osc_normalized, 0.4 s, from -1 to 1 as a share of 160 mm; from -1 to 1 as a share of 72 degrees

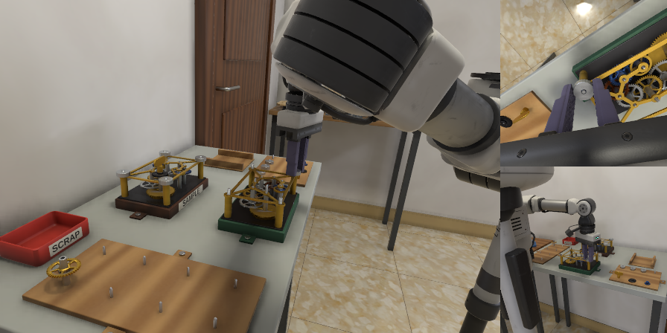R 545 -107 83, 0 0 -100, 33 94 0, 24. Base. Camera 470 513 294, 25 -91 -33, -96 -29 6

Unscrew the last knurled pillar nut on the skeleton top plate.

[0.001, 0.003, 0.001, 0.004, 0.005, 0.674, 0.66, 0.000, 0.000, 0.000]
